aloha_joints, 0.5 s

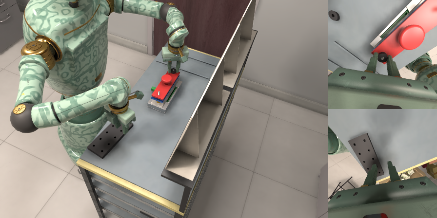R joints 106 60 -83 107 -128 123 -70, 484 -309 129, 0 0 -100, 97 -26 0, 30. L joints 94 21 -69 90 136 -139 -117, 527 89 116, -1 1 -100, -84 -54 0, 26. Torso joints 252. Base. Camera 845 -808 984, -23 59 -77, 91 41 4
[1.639, 0.368, -1.211, 1.569, 2.372, -2.424, -2.050, 0.24, 1.844, 1.052, -1.448, 1.871, -2.229, 2.155, -1.227, 0.28, 0.252, 0.000, 0.000, 0.000]

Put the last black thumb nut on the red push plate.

[1.636, 0.367, -1.207, 1.568, 2.373, -2.429, -2.064, 0.35, 1.843, 1.052, -1.448, 1.870, -2.229, 2.155, -1.227, 0.28, 0.252, 0.000, 0.000, 0.000]
